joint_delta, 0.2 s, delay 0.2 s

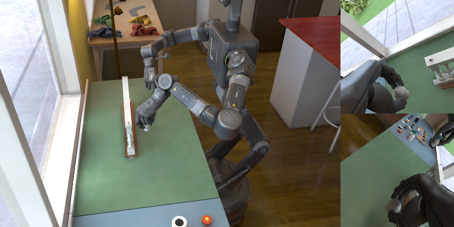R joints 60 43 -67 111 88 -66 -31, 377 -69 980, 0 1 -100, 0 100 1, 21, tips 15 28 124, 24 64 125, 6 64 125, -10 42 56, -22 42 51. L joints 54 62 -48 121 45 -91 65, 455 304 1048, 0 -1 -100, -95 -31 0, 21, tips 15 -28 124, 24 -63 125, 7 -65 125, -10 -42 56, -22 -42 51. Torso joints 375. Base. Camera 513 1375 1893, -12 -80 -59, -99 15 0

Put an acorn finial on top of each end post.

R567517558359618400366485t501513496i499494498m500493497r500500500l500500500 L607301458371415304622485t501486496i499507498m500506498r500500500l501500500 B500500500
